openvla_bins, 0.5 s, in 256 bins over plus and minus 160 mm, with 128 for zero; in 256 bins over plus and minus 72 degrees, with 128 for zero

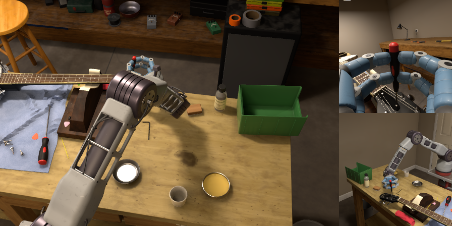R -142 -193 1439, -67 -66 35, 72 -46 51, 9, tips 18 -13 130, 18 11 130, -18 9 131, -18 -10 131. Base. Camera 1194, -2 -61 -79

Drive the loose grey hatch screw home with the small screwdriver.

130 127 129 119 160 170 0 128 128 128 128 128 128 128 128 128 128 128 128 128 128 128
